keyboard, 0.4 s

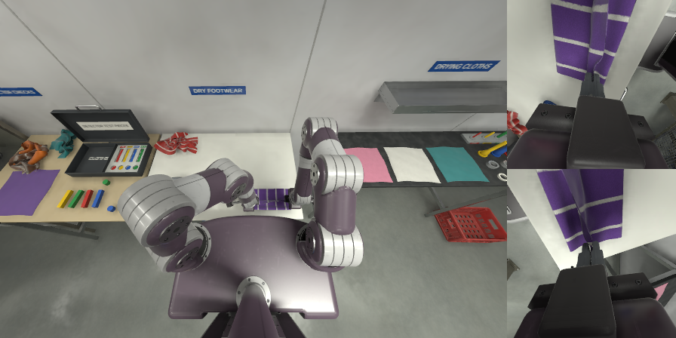R 193 853 301, 0 97 26, 0 -26 97, 6. L -22 855 288, 0 97 25, -1 25 -97, 2. Base. Head 0 60. Camera 1764, 0 87 50, 100 0 0

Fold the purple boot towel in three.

R> f2 s2 L> f1 s2 x1
